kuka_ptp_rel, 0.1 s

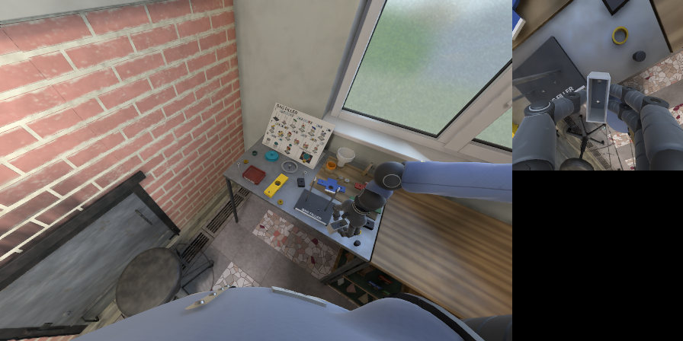R joints 86 68 -120 131 -60 -26 -54, 474 -374 891, 8 3 -100, -93 -36 -8, 31, tips 0 -27 176, 15 27 178, -15 27 178. Torso joints 858. Base. Head 2 50. Camera 131 -7 1669, 64 3 -77, 4 -100 -1

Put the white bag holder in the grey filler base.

PTP_REL {A1 0.29, A2 -2.78, A3 0.89, A4 0.26, A5 -1.94, A6 0.31, A7 9.96}
GRIP(16.5)
